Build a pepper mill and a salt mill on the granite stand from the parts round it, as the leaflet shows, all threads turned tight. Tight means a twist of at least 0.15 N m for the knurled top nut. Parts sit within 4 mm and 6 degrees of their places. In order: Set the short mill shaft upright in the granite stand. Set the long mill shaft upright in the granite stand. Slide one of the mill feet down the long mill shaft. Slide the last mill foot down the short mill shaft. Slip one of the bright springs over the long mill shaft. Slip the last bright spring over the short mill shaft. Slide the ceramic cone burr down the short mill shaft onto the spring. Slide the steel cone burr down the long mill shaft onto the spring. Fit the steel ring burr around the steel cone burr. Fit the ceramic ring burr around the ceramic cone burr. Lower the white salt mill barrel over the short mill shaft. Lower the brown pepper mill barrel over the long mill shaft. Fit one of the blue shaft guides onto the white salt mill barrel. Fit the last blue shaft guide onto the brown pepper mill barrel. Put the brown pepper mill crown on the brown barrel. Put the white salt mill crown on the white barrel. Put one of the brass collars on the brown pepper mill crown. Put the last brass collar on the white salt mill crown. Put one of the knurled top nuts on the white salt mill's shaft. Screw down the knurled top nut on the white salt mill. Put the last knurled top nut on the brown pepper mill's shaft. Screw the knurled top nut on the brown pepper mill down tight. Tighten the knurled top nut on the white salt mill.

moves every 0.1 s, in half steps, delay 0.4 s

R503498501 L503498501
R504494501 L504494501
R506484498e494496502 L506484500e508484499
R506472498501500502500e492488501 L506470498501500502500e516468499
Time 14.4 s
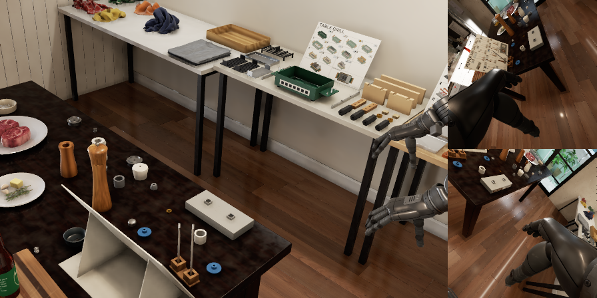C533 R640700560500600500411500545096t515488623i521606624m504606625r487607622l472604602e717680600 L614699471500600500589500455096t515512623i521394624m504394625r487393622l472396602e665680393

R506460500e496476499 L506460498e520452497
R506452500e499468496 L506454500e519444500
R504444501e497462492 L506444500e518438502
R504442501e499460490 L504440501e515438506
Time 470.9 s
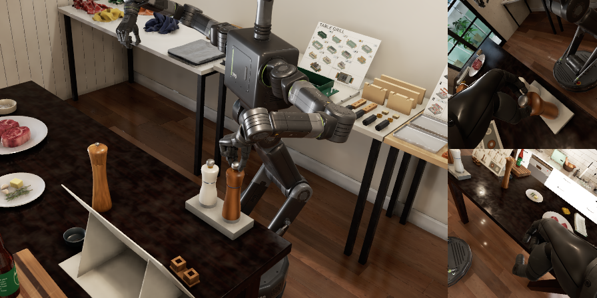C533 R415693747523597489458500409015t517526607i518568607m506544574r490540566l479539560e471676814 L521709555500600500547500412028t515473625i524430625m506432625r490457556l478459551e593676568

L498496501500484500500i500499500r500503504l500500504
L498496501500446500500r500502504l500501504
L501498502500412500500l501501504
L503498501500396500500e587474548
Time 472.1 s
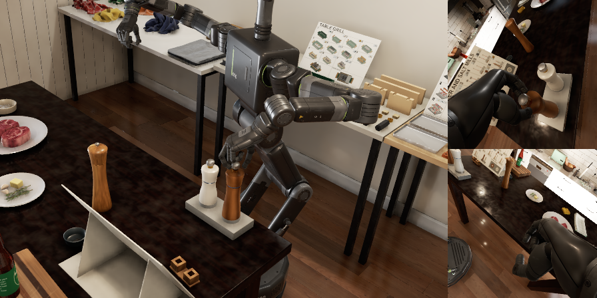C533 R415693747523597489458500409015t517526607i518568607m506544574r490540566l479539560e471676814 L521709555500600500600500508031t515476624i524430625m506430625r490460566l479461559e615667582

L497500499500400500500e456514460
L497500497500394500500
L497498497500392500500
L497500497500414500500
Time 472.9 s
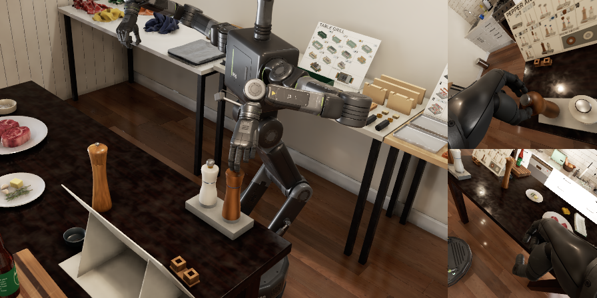C533 R415693747523597489458500409015t517526607i518568607m506544574r490540566l479539560e471676814 L520708555499600500509500600031t515476624i524430625m506430625r490460566l479461559e601670573

hold
Lt500495500i500505500m500504500
Lt500496500i500505500m500504500
Lt500501500i499500500m500504500
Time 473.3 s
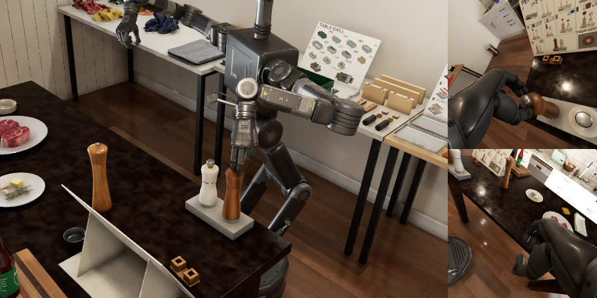C533 R415693747523597489458500409015t517526607i518568607m506544574r490540566l479539560e471676814 L520708555499600500503500600029t515475624i524431625m506431625r490460566l479461559e599672571

Lm500504501
Lt500495499i499503500m500501500
Lt501487497i500506499m500502499r500500498l500500499
Li500506499m500502498r500500497l501500497
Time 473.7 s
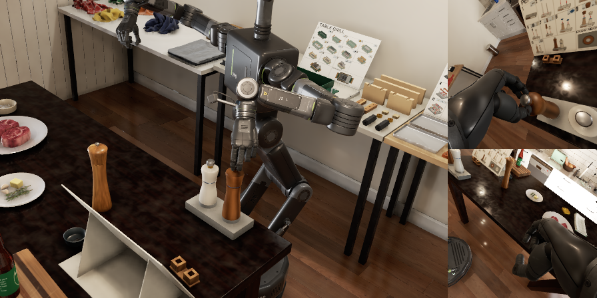C533 R415693747523597489458500409015t517526607i518568607m506544574r490540566l479539560e471676814 L520708555499600500503500600022t515472625i524435626m507436625r490460566l479461559e599672571

Lt501487497i499507498m499504498
Li499508498m499505498r500500497l501499497
Lr500500497
L499500498500522500500t501487496l500500498
L499500498499562498500m500505498r500500497l500500498
L502500499499592498500t501486496i498509497l500500498e585442562
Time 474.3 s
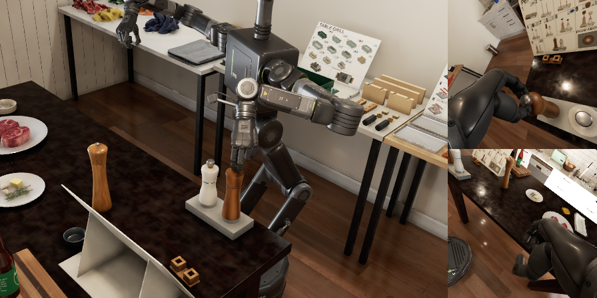C533 R415693747523597489458500409015t517526607i518568607m506544574r490540566l479539560e471676814 L520708555499600500503500600019t515470624i524436626m506436625r490460563l479461556e599672571

L503500501500606500500t501485496i498510497m500506498r500499497l500499498
L500500500501606502500t501483494m500507497l500499498
L499500498501598502500
L499500498501592502500r499499499l500499499e523510517
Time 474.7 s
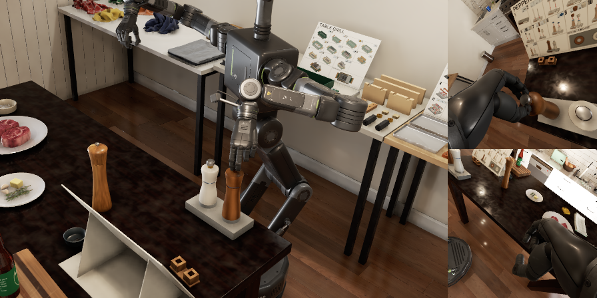C533 R415693747523597489458500409015t517526607i518568607m506544574r490540566l479539560e471676814 L520708555500600500521500598018t515469624i524436626m506437625r490460560l479460554e604668574

L499500496501590502500t501484495i498511497m500505498
L497500497501590502500e492540484
L497500499500594500500r500498499
L498500501498600501500
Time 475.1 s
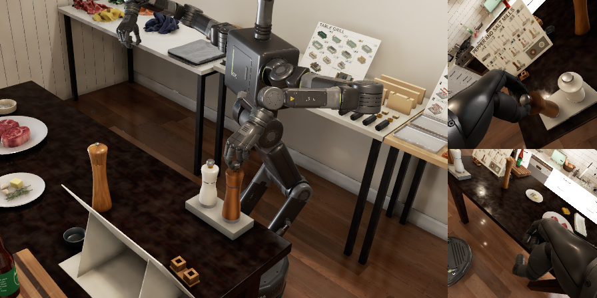C533 R415693747523597489458500409015t517526607i518568607m506544574r490540566l479539560e471676814 L521708556501600500584500554017t515469624i524436626m506438624r490459557l479459552e617661585

L497500499498608501500t501486496i499510497
L497500499500610500500t501484495i499511496
L497500499499608498500
L499500498499606498500
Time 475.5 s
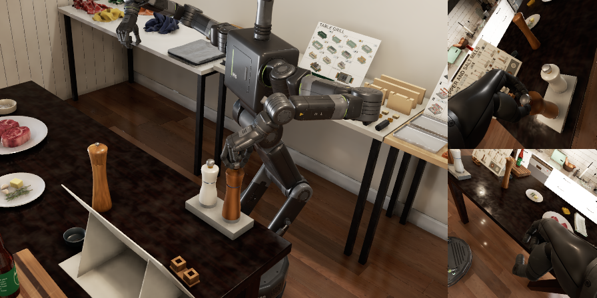C533 R415693747523597489458500409015t517526607i518568607m506544574r490540566l479539560e471676814 L521708555500600500600500494017t515469624i523436626m506438624r490457556l478458551e613669580

L499500498500578500500
L500500500500538500500
Lt501485496
Lt500489497i499509498m501503499
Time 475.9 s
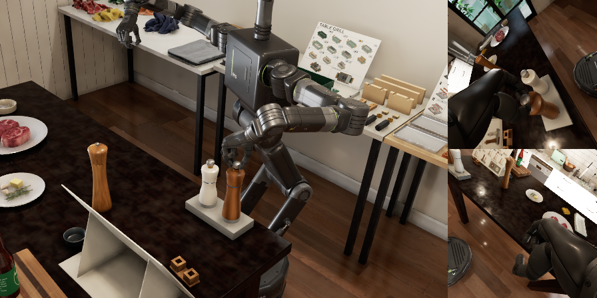C533 R415693747523597489458500409015t517526607i518568607m506544574r490540566l479539560e471676814 L520708555499600500568500427017t515469624i524436625m506438624r490457556l478458551e598675570

hold
hold
Lt501489497m500503499
hold
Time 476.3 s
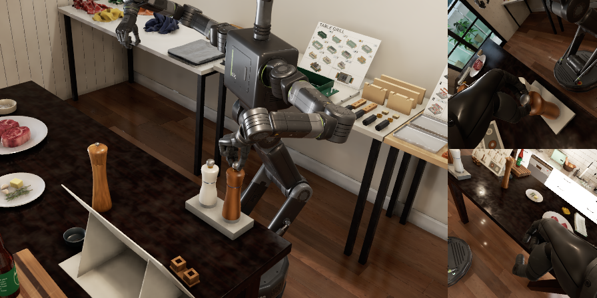C533 R415693747523597489458500409015t517526607i518568607m506544574r490540566l479539560e471676814 L520708555499600500547501412017t515469624i524436625m506438624r490457556l478458551e593676568

hold
Lt501493498i499506498m500502499
Lt500498500i500501500m500501500
Lt500501500i500499500m500499500
Lt500501500i500498500m500498500
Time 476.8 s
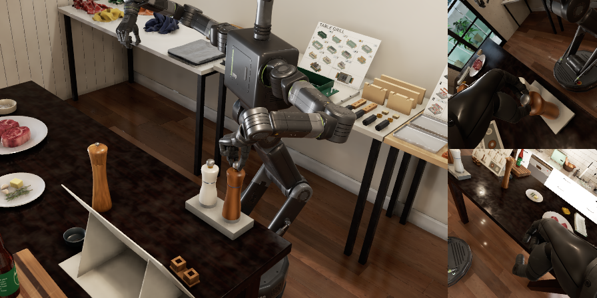C533 R415693747523597489458500409015t517526607i518568607m506544574r490540566l479539560e471676814 L520708555499600500547500412018t515470624i524436626m507438625r490457556l478458551e593676568

Lt500501500i500498500m500497500
Lt500502500i500497500m500497500
L500500500t500505500i500495500m500495500r500501502l500501501
Li499496500r500503503l500501504
Li499498500r500501505l500501503
Lr500501503l501501505
Lr500500502l500500503
Li500501500r500500502l500500503
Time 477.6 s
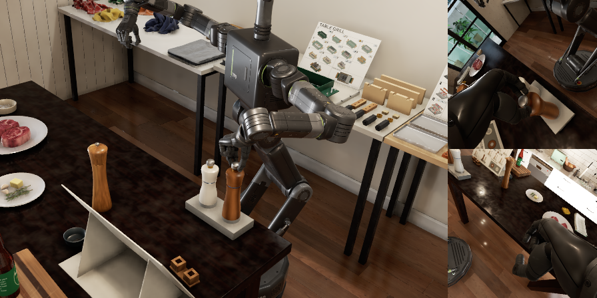C533 R415693747523597489458500409015t517526607i518568607m506544574r490540566l479539560e471676814 L520709555499600500547500412026t515474625i524431626m507433625r490457556l478459551e593676568

L498500501500488500500r500500502
L498500501500450500500r500500502
L500500500500414500500r500500502l501500501
L502498499500394500500r500500502e587468548
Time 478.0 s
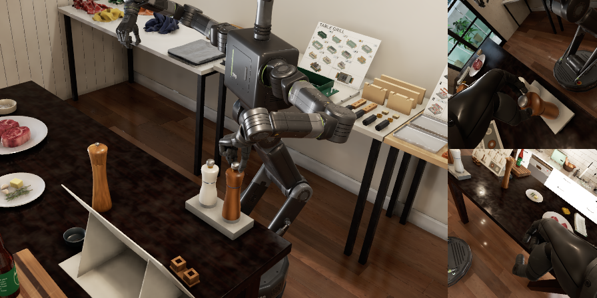C533 R415693747523597489458500409015t517526607i518568607m506544574r490540566l479539560e471676814 L521709555499600500547500412031t515476624i524429626m507431625r490459561l478460557e593676568

L503498501500392500500r500500502
L499496503501394502500l500501501
L498498501501396502500r500501501e557466548
L496498501501402502500
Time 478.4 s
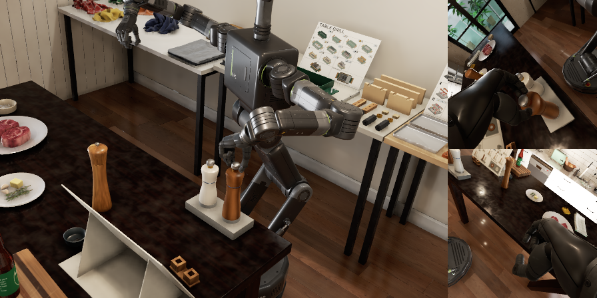C533 R415693747523597489458500409015t517526607i518568607m506544574r490540566l479539560e471676814 L520709555500600500572500430031t515476624i524430626m507431625r490459563l478460558e601674572

L496498501499408503500
L496498499498410501500e509474514
L497498499500410500500
L497498499501406502500
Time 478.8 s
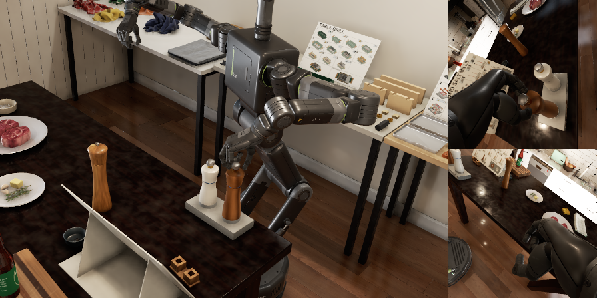C533 R415693747523597489458500409015t517526607i518568607m506544574r490540566l479539560e471676814 L521709555500600500600500506031t515476624i524430626m507431625r490460566l478461560e616665584

L497500499501400502500
L495500498500396500500
L497500497500394500500
L497500497500412500500
